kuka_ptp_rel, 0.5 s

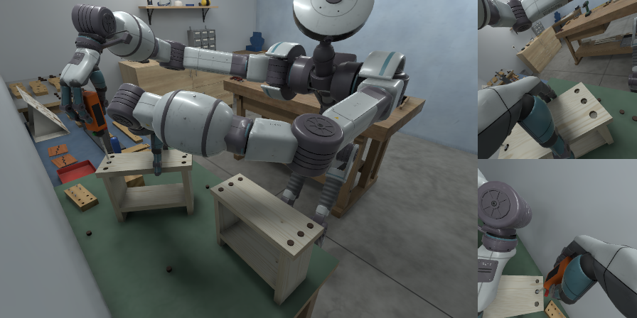R joints 129 62 -79 91 90 -75 9, 798 -385 385, -2 -1 -100, 94 35 -2, 36, tips 21 31 153, 30 88 155, 5 88 154. L joints 114 -1 -77 65 114 -85 -67, 682 -278 218, 0 -1 -100, 67 74 -1, 119, tips 21 14 152, 30 -130 153, 6 -130 155. Torso joints 421. Base. Camera 1047 360 646, -65 -54 -53, -64 77 0

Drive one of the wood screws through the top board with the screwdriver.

R: PTP_REL {A1 0.64, A2 0.53, A3 -1.51, A4 0.54, A5 0.37, A6 1.52, A7 0.15}
R: GRIP(21.4)
R: SET_thumb({thumb_x -1.2, thumb_y -0.1, thumb_z 0.2})
R: SET_index({index_x 0.1, index_y -1.5, index_z -0.6})
R: SET_middle({middle_x 0.7, middle_y -0.2, middle_z -1.0})
L: PTP_REL {A1 0.07, A2 -0.01, A3 0.03, A4 -0.03, A5 0.02, A6 -0.04, A7 0.01}
